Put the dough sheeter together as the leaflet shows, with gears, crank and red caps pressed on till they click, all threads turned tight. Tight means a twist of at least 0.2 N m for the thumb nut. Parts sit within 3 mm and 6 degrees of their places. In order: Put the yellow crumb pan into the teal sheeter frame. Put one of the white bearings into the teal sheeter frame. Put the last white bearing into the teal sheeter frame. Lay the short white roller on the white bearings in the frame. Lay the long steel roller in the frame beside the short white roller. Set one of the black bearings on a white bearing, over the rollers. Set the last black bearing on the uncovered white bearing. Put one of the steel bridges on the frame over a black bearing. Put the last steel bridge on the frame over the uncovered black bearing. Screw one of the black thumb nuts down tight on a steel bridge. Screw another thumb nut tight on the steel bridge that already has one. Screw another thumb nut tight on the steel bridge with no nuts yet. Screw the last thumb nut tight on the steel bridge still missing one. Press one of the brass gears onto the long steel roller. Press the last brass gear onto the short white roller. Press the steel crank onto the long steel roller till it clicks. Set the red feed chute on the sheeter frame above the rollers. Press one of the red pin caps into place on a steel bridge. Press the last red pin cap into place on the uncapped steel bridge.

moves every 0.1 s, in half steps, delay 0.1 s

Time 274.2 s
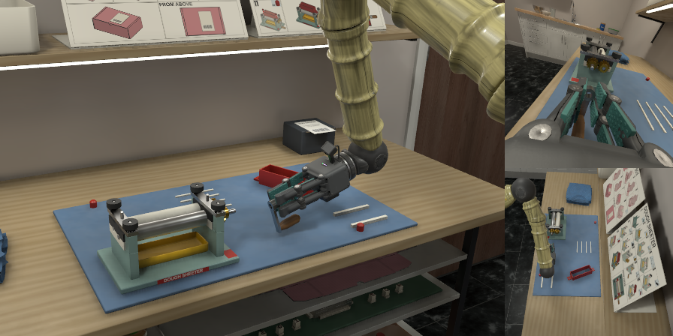C521 R519617507417528452452506587017e537492490

R434498463491500533500
R455498471496500519500
R476496480
hold
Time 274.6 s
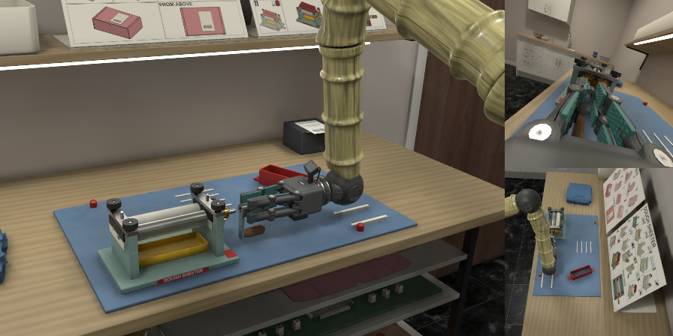C521 R503617499413500450450498587017e545499499

hold
hold
hold
R501496490
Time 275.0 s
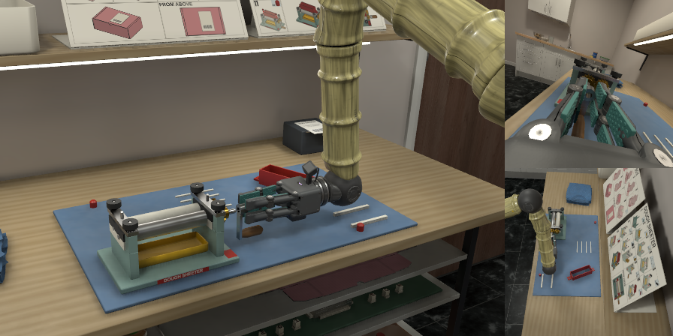C521 R503617499413500451451498587017e544497498

hold
R501496492
R503496490
R503498492
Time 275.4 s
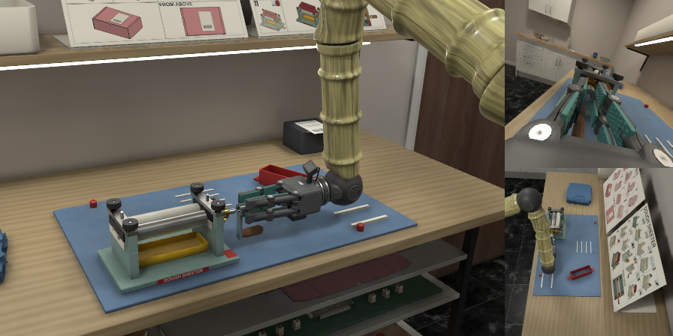C521 R503616497413500450451498587017e544496497

hold
hold
hold
hold
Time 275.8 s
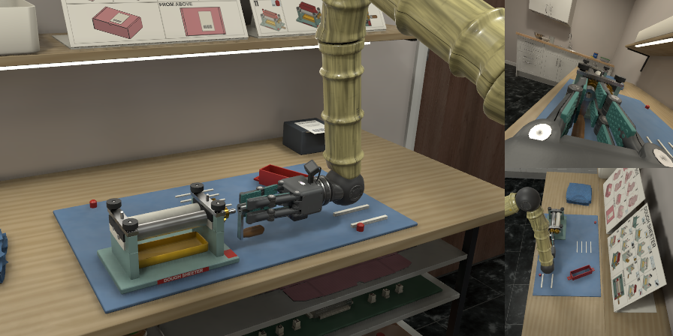C521 R504615496413500450450498587017e544496498

hold
R496504502
R494504501
R492502497
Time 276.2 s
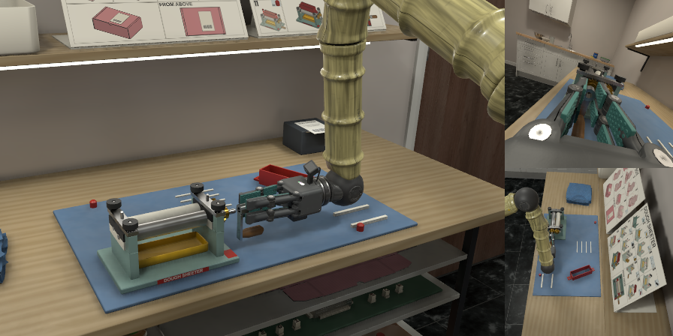C521 R503616496413500450450498587017e545498498

R492502497
R492500497
R491500495
R487498491
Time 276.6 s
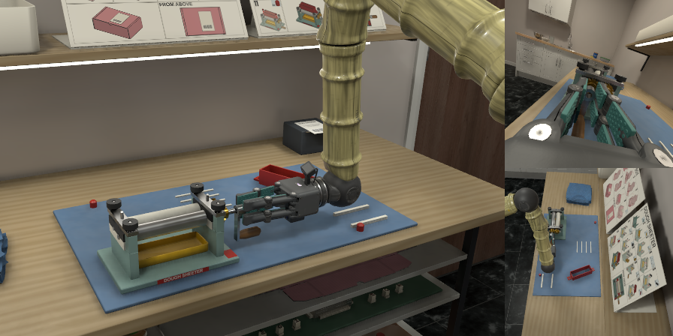C521 R502616496413500450450498587017e545498499

R485498490
R500498498
hold
hold
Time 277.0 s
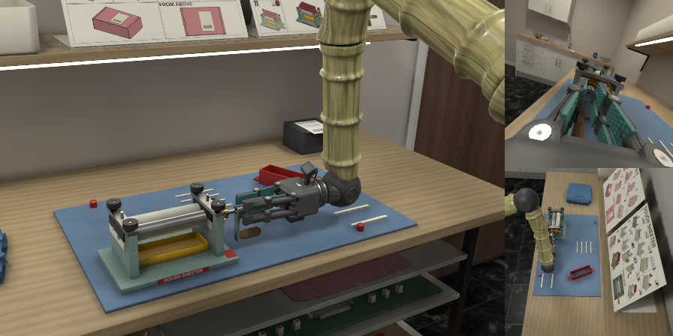C521 R502616496413500451451498587017e545498499

hold
hold
R500496496
R502496496
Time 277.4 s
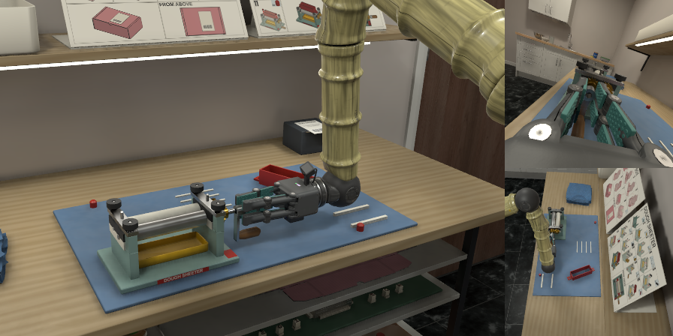C521 R502616496413500450450498587017e545498499

R506496497
R508496499
hold
hold
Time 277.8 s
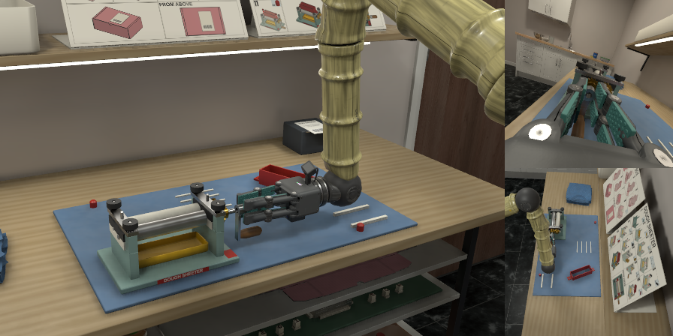C521 R502616497413500450450498587017e545497498

hold
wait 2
R500500500
R498502502
hold
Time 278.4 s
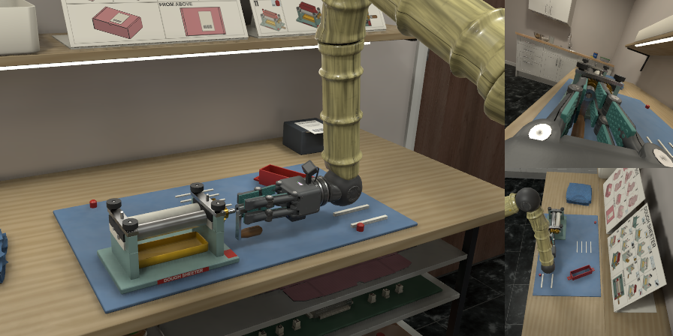C521 R503616497413500450450498587017e545497498

hold
hold
R500502498
R498502498
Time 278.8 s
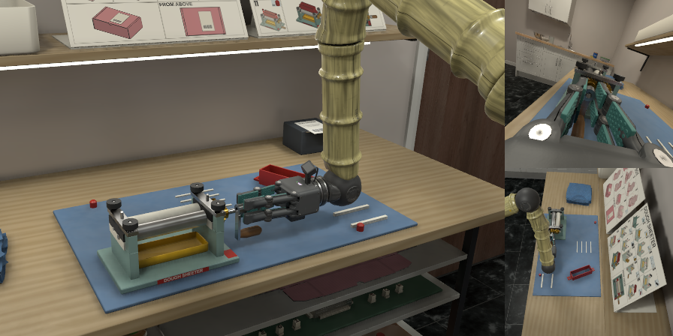C521 R502616497413500450450498587017e545497498

R494502497
R491500495
R491500493
R491498493
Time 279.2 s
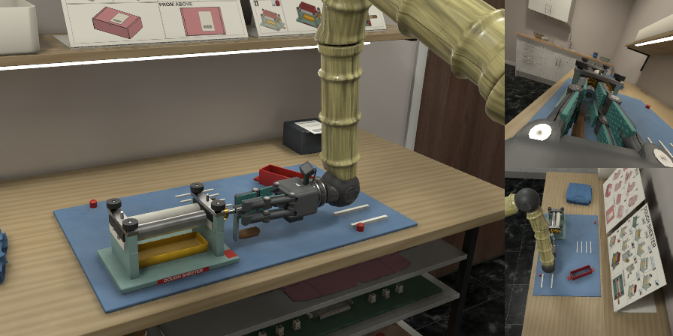C521 R501617497413500450450498587017e545498499

R487498491
R485498490
R500500498
hold
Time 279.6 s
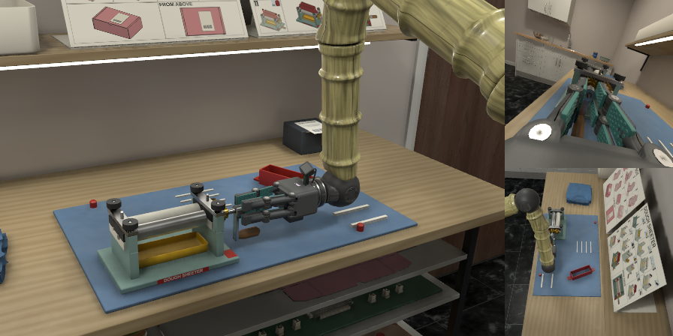C521 R501617497413500451451498587017e545498499

hold
hold
R502498498
hold
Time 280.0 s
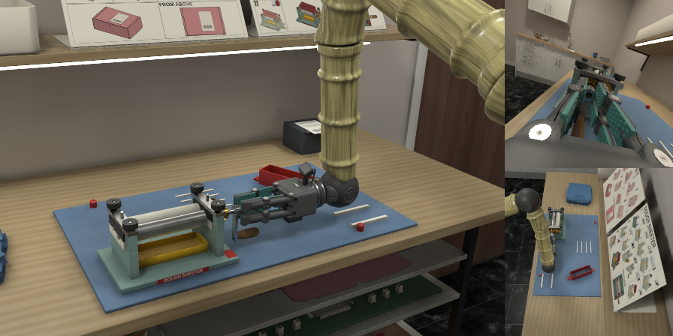C521 R501617497413500451451498587017e545498499

hold
R502500496
hold
R500500498
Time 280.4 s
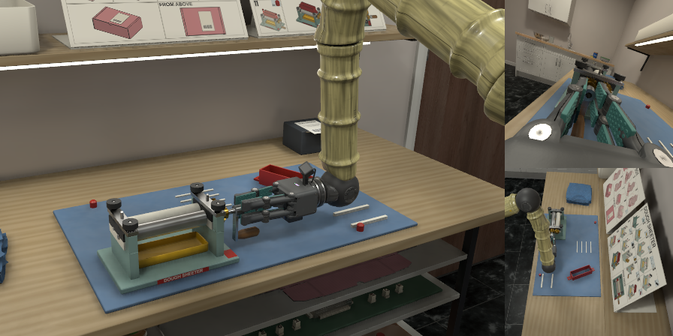C521 R501617497413500450450498587017e545498498

hold
R498498498
hold
R500498498
R502498498
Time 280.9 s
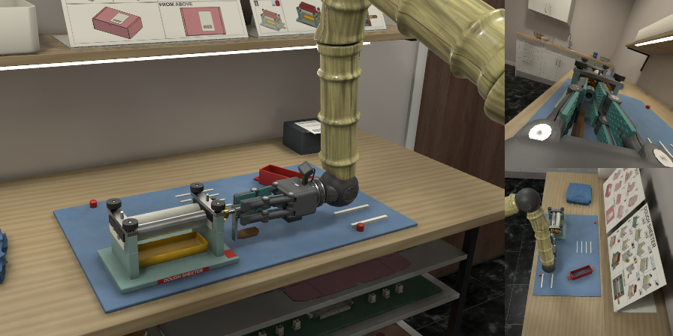C521 R501616497413500450450498587017e545497498

R502498496
R502500496
hold
hold
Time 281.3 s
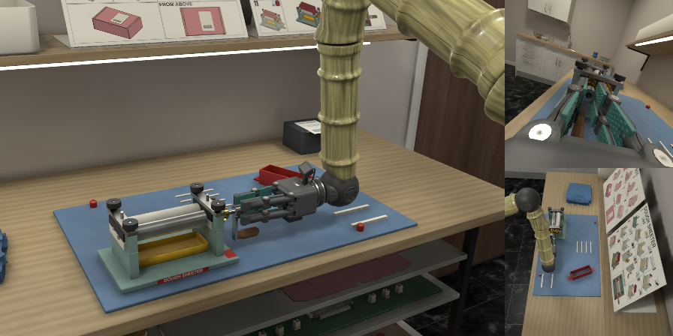C521 R501616496413500451451498587017e545497498

R500500498
R498500496
R495500494
R493500495
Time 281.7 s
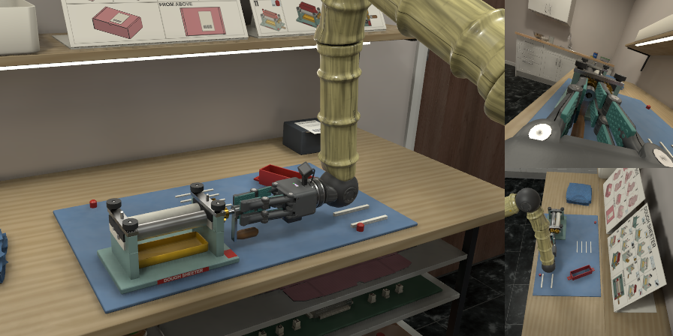C521 R500617496413500450450498587017e545497498

R493500495
R493500495
R493500495
R495500494
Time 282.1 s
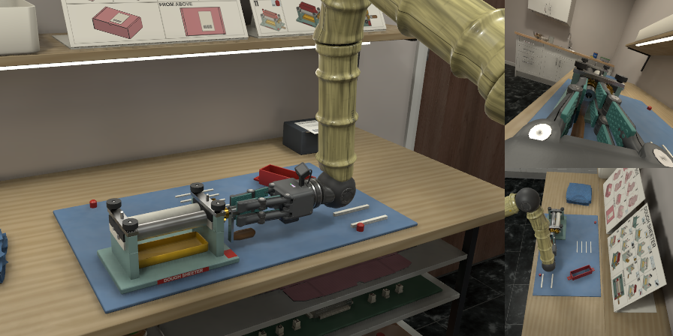C521 R499617495413500450450498587017e545497498

R498500496
hold
R498498496
hold
R498500496
R495500494
R493500493
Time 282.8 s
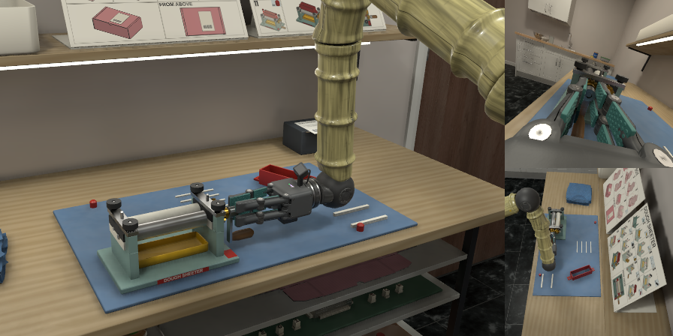C521 R498617495413500450450498587017e545497498

R491500491
R489500491
hold
hold
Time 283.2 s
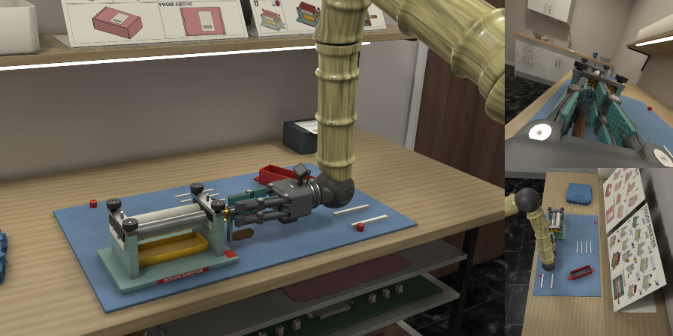C521 R498617495413500451451498587017e545497498

R502500500
R513500505
R515500504
R512500503
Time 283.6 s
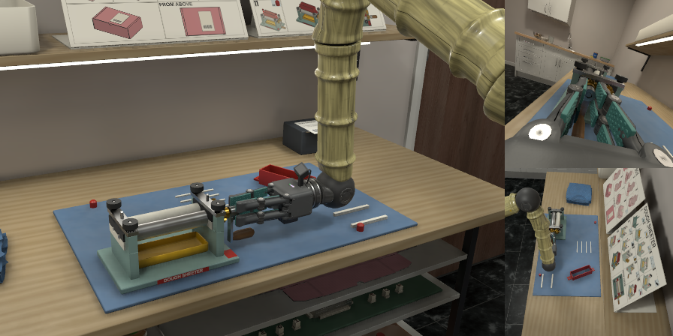C521 R499617495413500450450498587017e545497498

R508500503
hold
hold
R510500503
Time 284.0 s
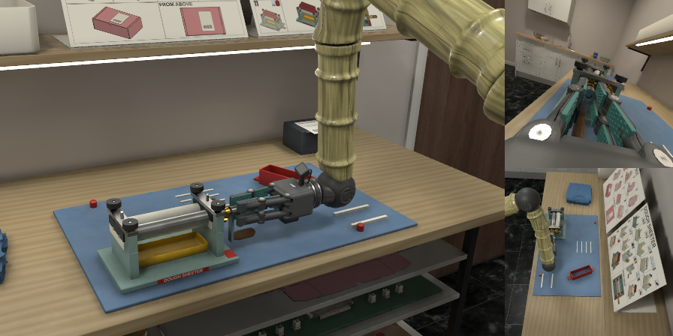C521 R499617495413500450450498587017e544497498

R513500505
hold
hold
R504500502
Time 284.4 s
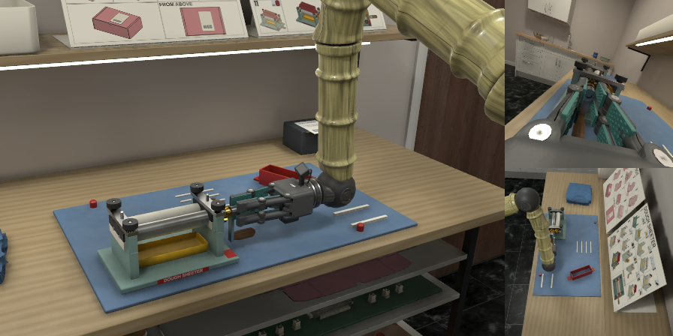C521 R499617495413500450450498587017e545497498

R500500496498500500515
R498500496
hold
R498500498
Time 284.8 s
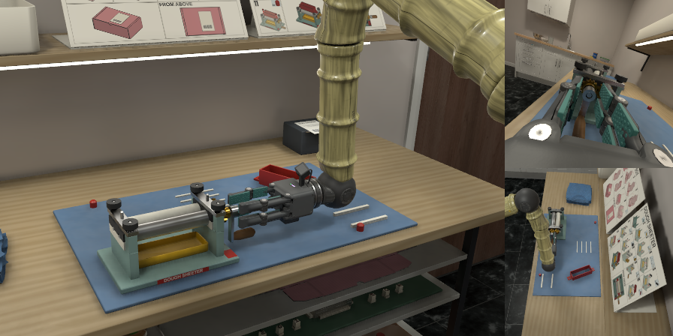C521 R499616495413500451451499587033e545498499

R502500500
R519500508
R537500522500500498500
R545498547498500480500
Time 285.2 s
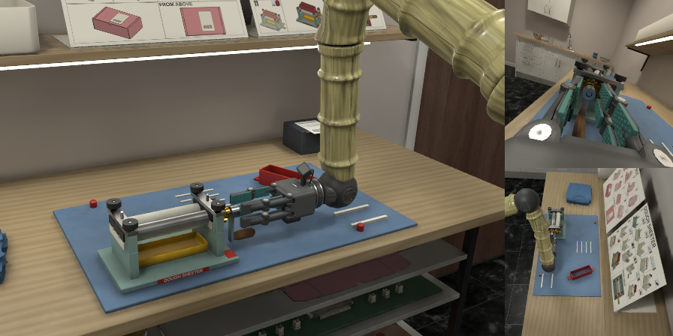C521 R501617497413500451451499587032e545498499

R544498572496502458510
R538496591493506438500
R534496597492512426517e435466433
R532494597494518422500e426476425
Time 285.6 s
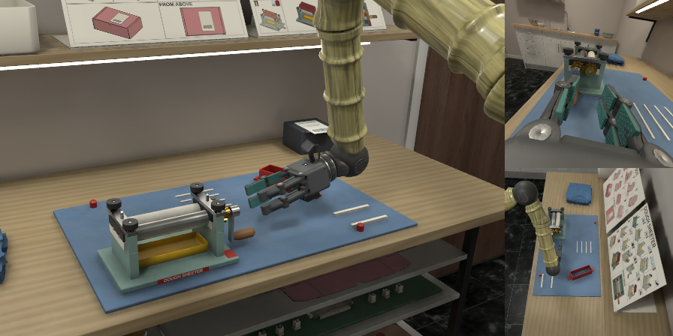C521 R509617511415522452454515587042e540493493

R530494593496524420506e424492428
R528492590498530422500e422508430
R527492588502534425507e421528436
R527496588506538427500e420548444
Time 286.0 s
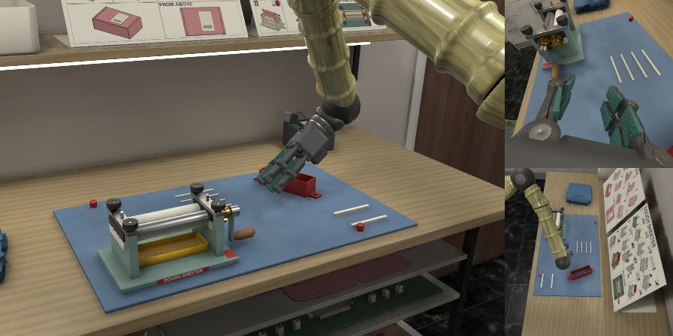C521 R516616534437569464490539592059e524488475

R528496592511540428500e421566452
R528498596515544432500e426584462
R529502600517544436500e433602473
R528506596518542444500e446606488
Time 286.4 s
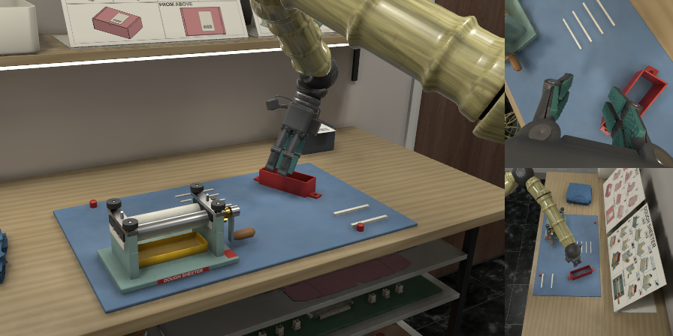C521 R522615554471594484534526590063e507498462

R523514586519536456500e460600498
R514526559515524470500
R510534535510514483500
R506526517505506491500
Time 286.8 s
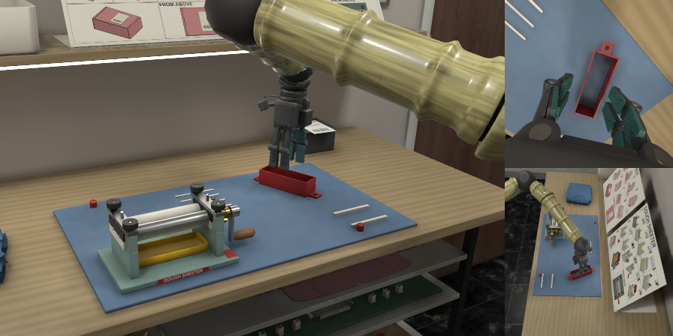C521 R526617569497600498558503582063e499517460

hold
hold
hold
hold
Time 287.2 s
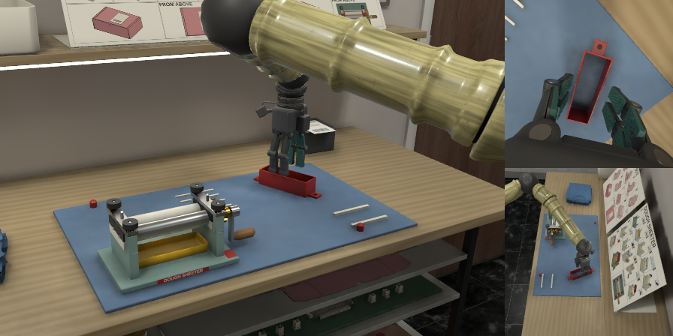C521 R526621571499600499559501581063e498520460

hold
R503488488
R503488486
R504488483
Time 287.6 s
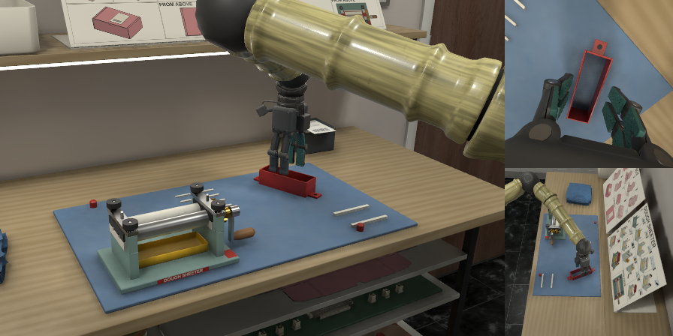C521 R527620571499600500559501581063e497518457

R503490488
hold
R502500496
hold
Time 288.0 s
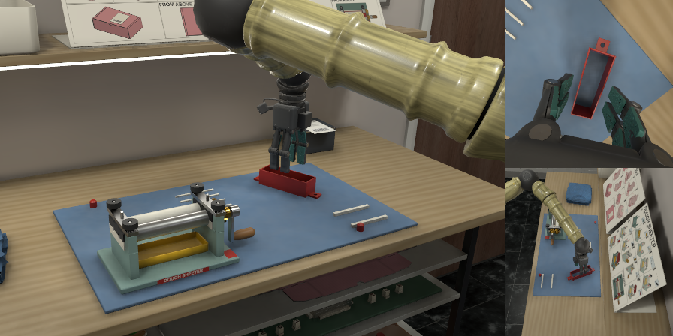C521 R527618569499600500559500581063e496516455

hold
R500520500
R500536500500502500500
R498542502
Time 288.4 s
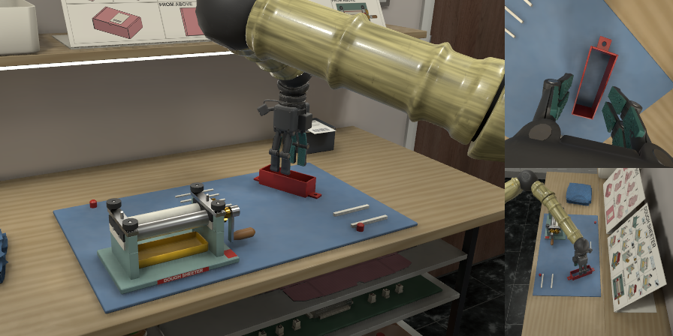C521 R527620568499600500559500581063e496517456

R498538504e505538526
R500528504
R500516502
hold
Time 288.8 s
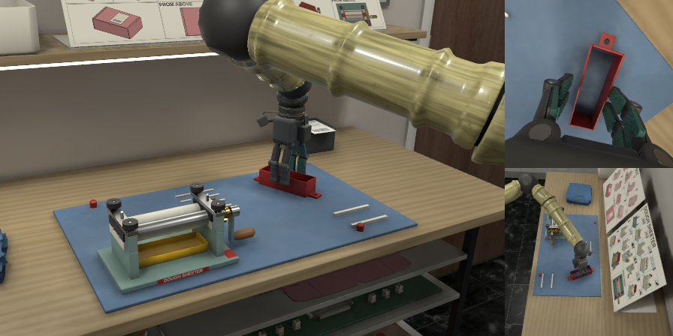C521 R527626568499600500560500580063e497522459

hold
hold
R500498498500500500481
hold
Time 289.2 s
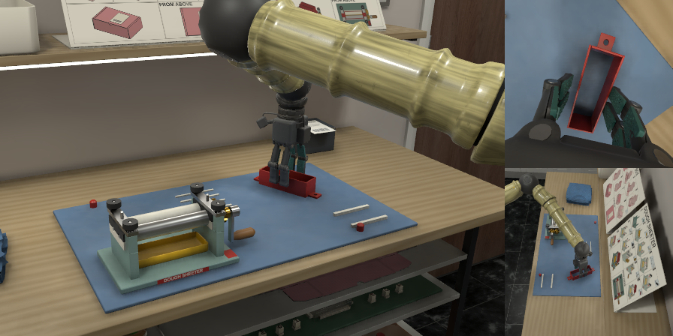C521 R527627569499600500560500580063e497522460

hold
hold
hold
R503496494502500500496
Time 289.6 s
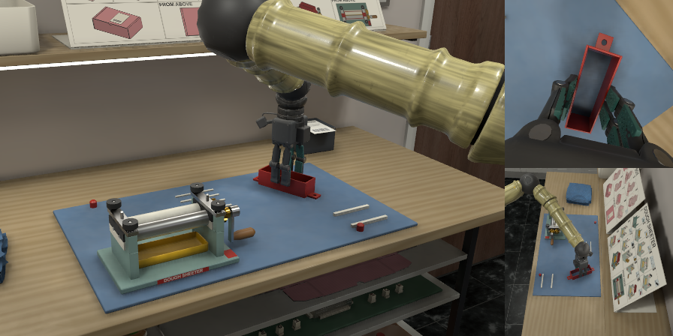C521 R527627569500600500560501580048e497522459

hold
hold
hold
hold
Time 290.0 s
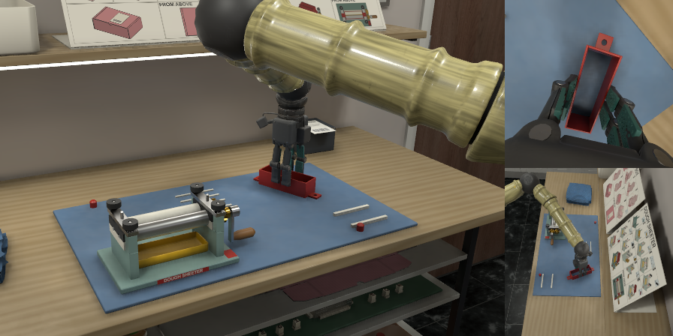C521 R527627569500600500560500580048e496521458

R500500498
R500502500
R500506504
R498508504
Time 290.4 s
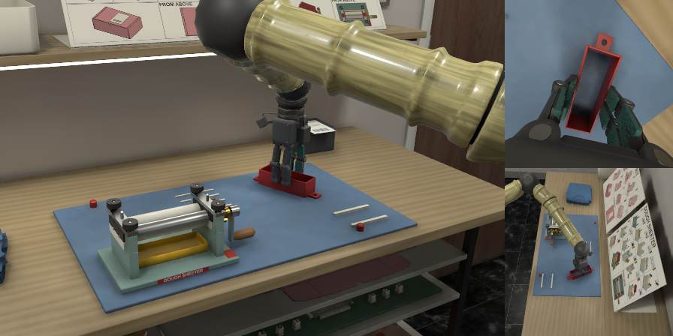C521 R527627569500600500560500580048e496521458

R498506502500500500505
R500506502500500500500
hold
hold
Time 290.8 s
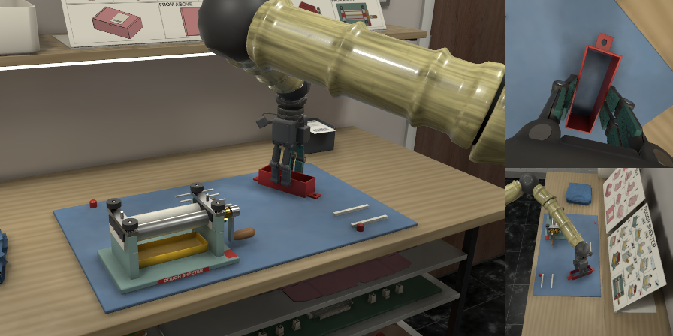C521 R527627569500600500560500580048e497522459

hold
hold
R496488498500498500500
R491472491500496500500
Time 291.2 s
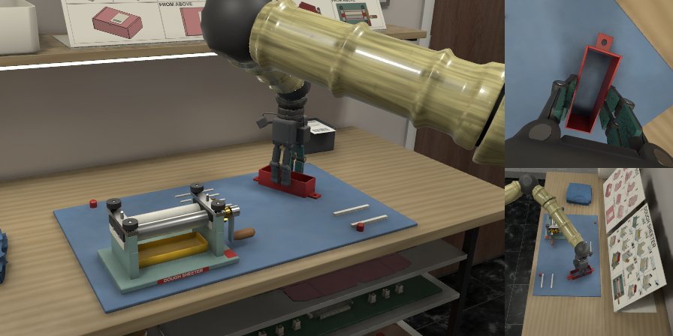C521 R527627569500600500560500580047e497523461

R484464480500492500500
R478464464500490500500
R464458445500484500500e478480446
R454452428500478500500
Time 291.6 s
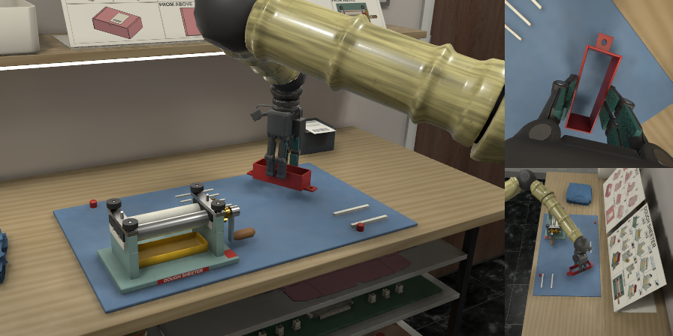C521 R523620565499600500554500584047e496518455

R447448417500474500500
R444448411500472500500e480476430
R444448409500470500500
R442450412500468498500
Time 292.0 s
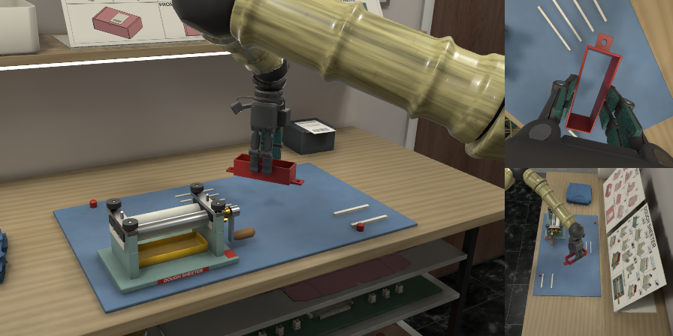C521 R511611549499600500537500593047e490509436

R443454414500466498500
R441458418498464500500e494484444
R439460422498464500500e496486446
R438464426498464500500e500482444
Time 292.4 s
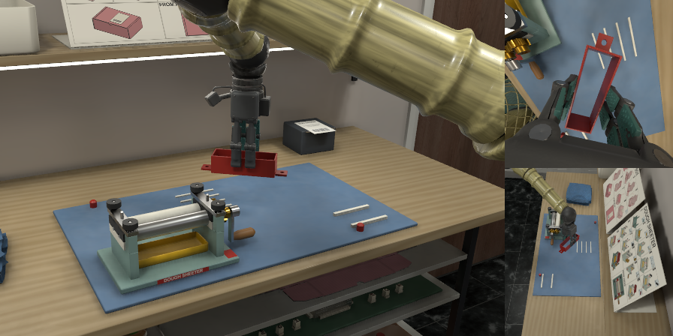C521 R499600529499600501512499599047e489501416

R439470432498466500500e504478439
R441476436498466498500e507476433
R442478424498466498500e508478427
R442476410500466500500e510480421
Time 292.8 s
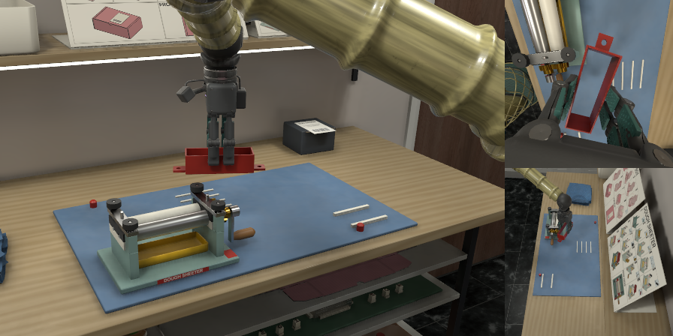C521 R486593514500600500486500599047e489497401

R444482403500468502500e510486421
R444488403500470502500e510492427
R445494413498474500500e511494432
R448504427498476498500e512496438
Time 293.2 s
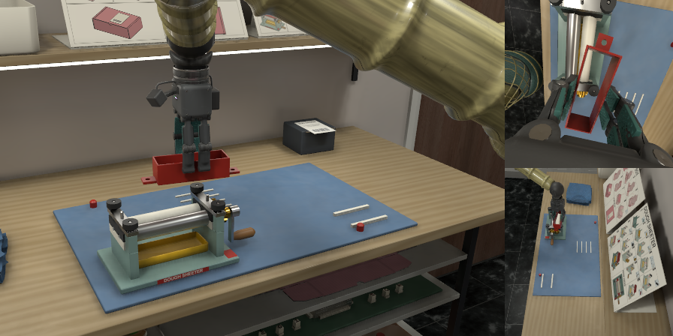C521 R474590493499600501463499593047e492493383

R460508442498482500500e509500455
R471508451500486502500
R483516470500490500500
R490524483
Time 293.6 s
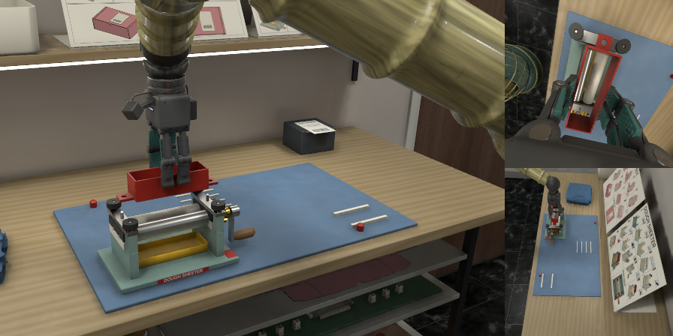C521 R466592483500600500453500588047e494493372

R495520494
hold
R502496498500500502500
hold
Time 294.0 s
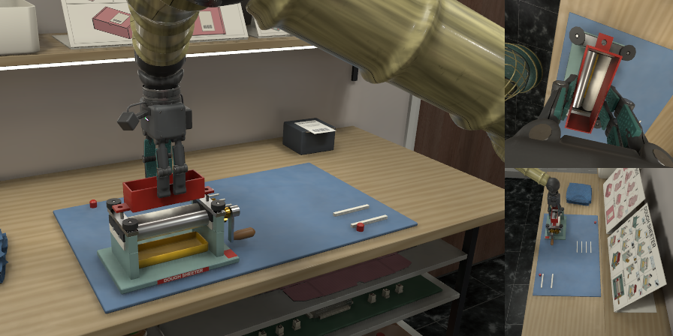C521 R464595480500600500451500587047e493495371

R502500502
R502504504
R502504502
R502506500
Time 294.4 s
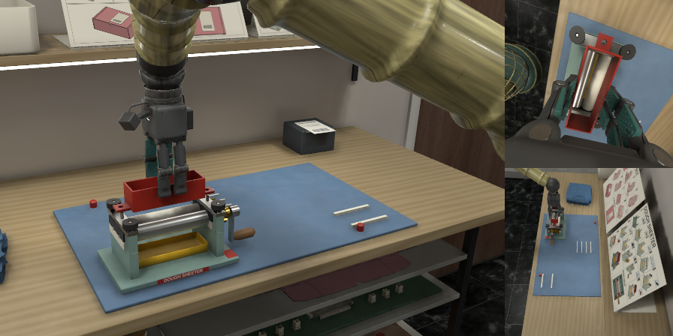C521 R465596481499600500451500587047e493495372

R502508500
R502508500
R500508500
R500508498
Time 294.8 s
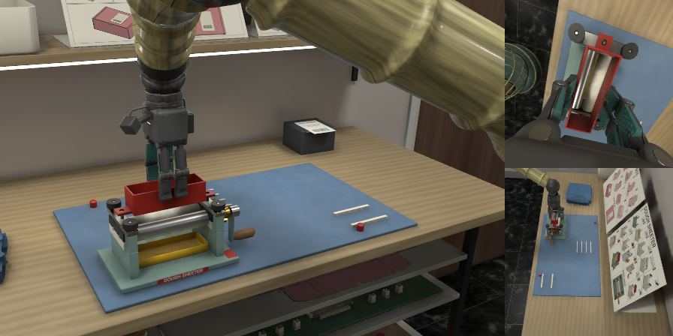C521 R465598481499600500451500587047e493495372

R502508498e496510498
R502508498
R500508498
hold
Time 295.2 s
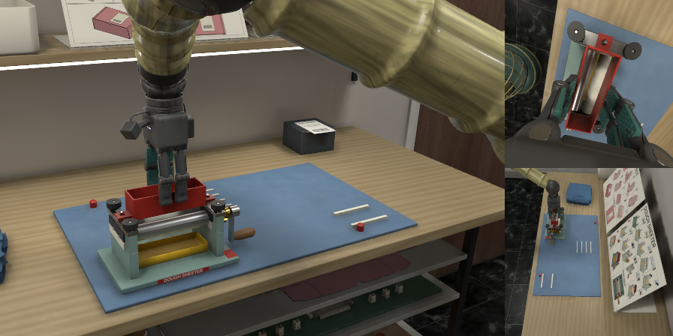C521 R465600481500600500451500587047e492497372

R500500500500500500514
hold
hold
hold
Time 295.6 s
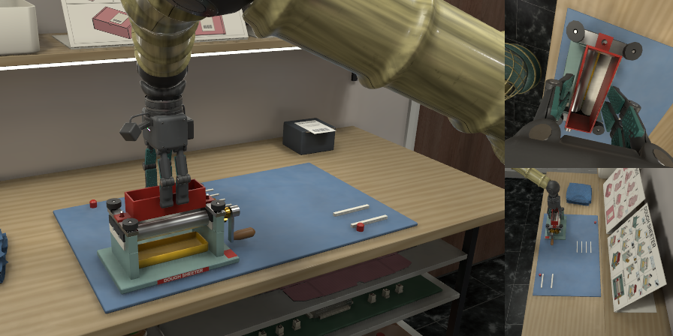C521 R465600481500600500451500587062e492497372

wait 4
R500500500
hold
hold
R502500500
hold
R502494500
R500474500
R498456502
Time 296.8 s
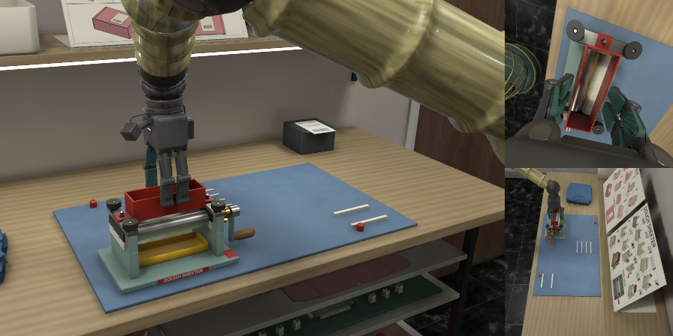C521 R465599481500600500451500587062e492497373

R491454511e505486506
R481466526e496498523
R465484548498498498500e485510550
R451500566496496498497e480520573
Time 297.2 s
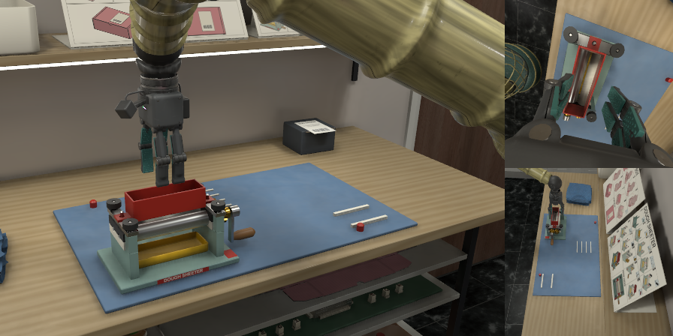C521 R462591485500600500450500587062e493494374

R442520575e475534583
R436536577500496502496e475544585
R436548575502496502500e475552583
R440556577504496504500e478556581
